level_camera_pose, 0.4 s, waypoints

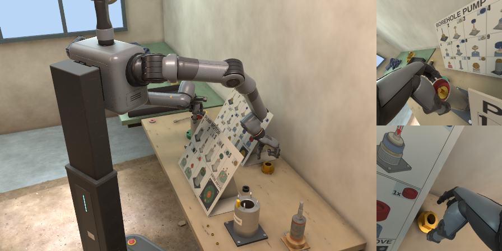R 367 993 1501, 0 100 -1, 100 0 -3, 50, tips 17 1 124, 28 91 125, 6 44 75, -13 40 66. L 28 876 1701, 0 100 0, -29 0 -96, 62, tips 17 -7 124, 27 -86 124, 6 -86 125, -13 -40 66. Base. Camera 1857, -1 48 88, 100 2 0
R592748625500600499600500497050t500500500i500500500m500500500r500500500 L507719675500600500471500404062t500500500i500500500m500500500r500500500 B500500500

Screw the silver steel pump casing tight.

R592748625500600499600500497049i500499500r500500499 L507719675501600499444500417045t500489500i500507500m500505499r500500499
